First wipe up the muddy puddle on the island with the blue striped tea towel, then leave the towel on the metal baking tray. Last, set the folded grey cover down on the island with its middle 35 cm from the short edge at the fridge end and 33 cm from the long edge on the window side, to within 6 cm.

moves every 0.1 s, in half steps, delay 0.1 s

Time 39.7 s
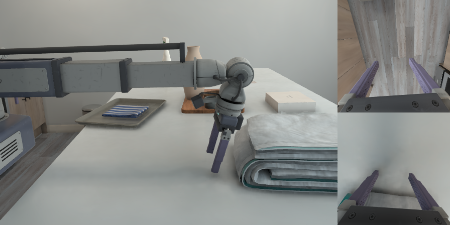C516 R521588441477596517498482598080e513527433 L291590634500600500400500503080e290527609

R429480555534504496500
R431476558536504494500
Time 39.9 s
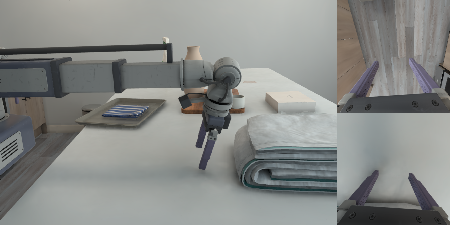C516 R514586446478593528499471596080e505527432 L291590634500600500400500503080e290527609

R433470560534504496500
R431466564535504497500
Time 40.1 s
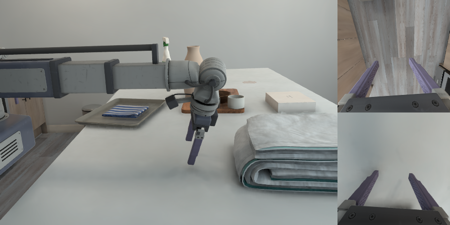C516 R508584452481590539500460592080e497527431 L291590634500600500400500503080e290527609

R437464561533504497500
R457474542523504498500
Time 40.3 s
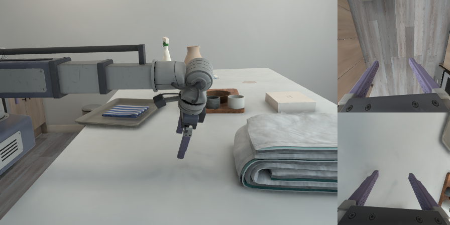C516 R501581458482585550500449586080e489527430 L291590634500600500400500503080e290527609

hold
hold
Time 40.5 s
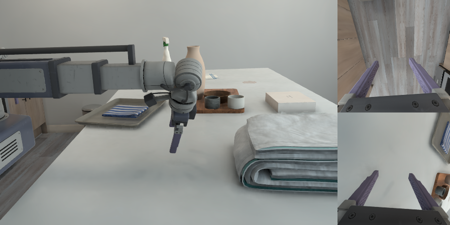C516 R497579462484582555501444583080e483527431 L291590634500600500400500503080e290527609

hold
R499498499
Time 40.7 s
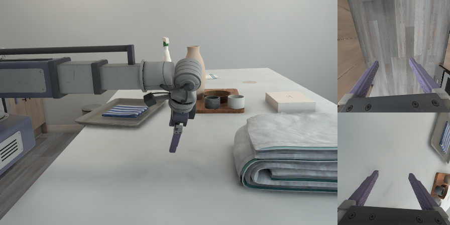C516 R497579462483581556501444583080e483527431 L291590634500600500400500503080e290527609

hold
hold
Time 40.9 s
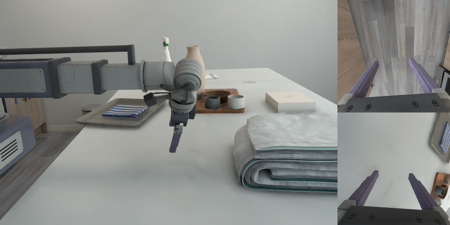C516 R497579462483581556501444583080e483527431 L291590634500600500400500503080e290527609

R497498500
hold
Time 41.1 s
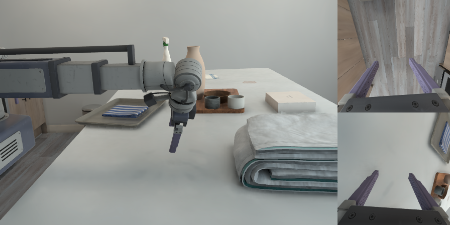C516 R497579462483581556501444583080e483527431 L291590634500600500400500503080e290527609

hold
R499498499
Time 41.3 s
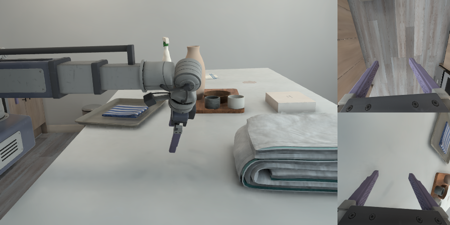C516 R497579462483581556501444583080e483527431 L291590634500600500400500503080e290527609

hold
hold
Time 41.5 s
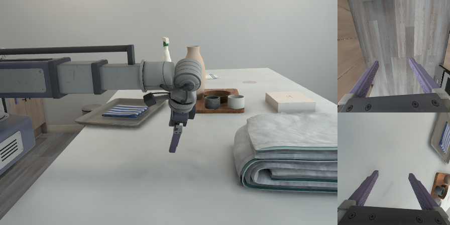C516 R497579462483581556501444583080e483527430 L291590634500600500400500503080e290527609

hold
hold
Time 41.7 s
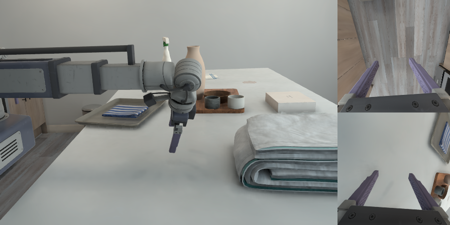C516 R497579462483581556501444583080e483527430 L291590634500600500400500503080e290527609

hold
hold
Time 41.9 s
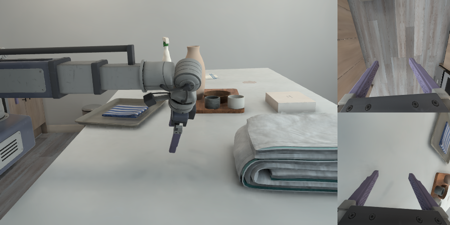C516 R497579462483581556501444583080e483527430 L291590634500600500400500503080e290527609

hold
hold
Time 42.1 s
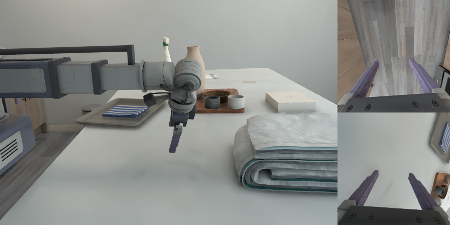C516 R497579462483581556501444583080e483527430 L291590634500600500400500503080e290527609

hold
hold
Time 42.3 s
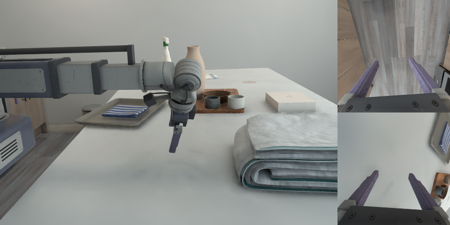C516 R497579462483581556501444583080e483527430 L291590634500600500400500503080e290527609

hold
hold
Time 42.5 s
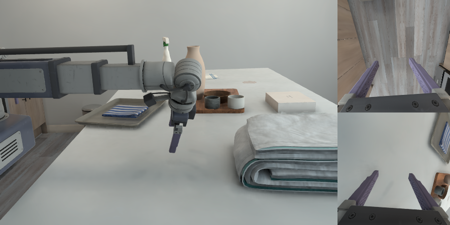C516 R497579462483581556501444583080e483527430 L291590634500600500400500503080e290527609

hold
hold
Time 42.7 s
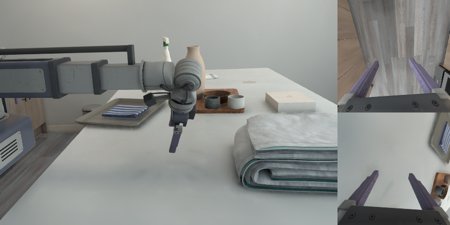C516 R497579462483581556501444583080e483527430 L291590634500600500400500503080e290527609

done
